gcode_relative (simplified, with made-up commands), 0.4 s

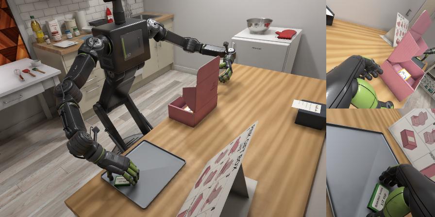R 528 -533 861, 1 0 -100, 77 64 0, 76, tips 15 1 124, 21 92 125, 4 92 125, -12 93 122, -27 94 107. L 495 269 953, -40 -83 -38, -90 43 0, 62, tips 15 -8 124, 21 -85 125, 4 -85 125, -13 -86 122, -27 -88 109. Base. Camera 1023 -828 1519, -56 62 -55, 78 63 -7

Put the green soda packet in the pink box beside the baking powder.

T1 G91 G1 X0.0 Y0.0 Z0.0 A0.0 B0.0 C0.0 S60.5
T1 M100 (thumb) 0.1 5.3 0.0
T1 M100 (index) 0.0 -6.8 0.0
T1 M100 (middle) 0.0 -6.6 0.0
T1 M100 (ring) 0.0 -5.4 0.0
T1 M100 (little) -0.1 -7.1 1.0
T2 G91 G1 X0.0 Y0.0 Z0.0 A0.0 B0.0 C0.0 S62.4
